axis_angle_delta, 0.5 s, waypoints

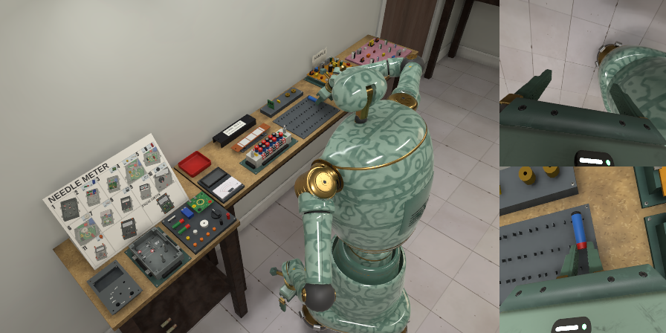R 566 -385 821, 49 0 -87, 0 -100 0, 18. L 108 341 497, 0 0 -100, 1 -100 0, 110. Base. Camera -347 895 1983, 53 -46 -71, -71 -70 -7

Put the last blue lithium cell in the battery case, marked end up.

right position: 0.7 0.7 4.0; gripper: 1.1
left position: 0.0 0.0 0.1; rotation: -0.07 -0.44 -0.90 0.5
base: -0.1 0.0 0.0
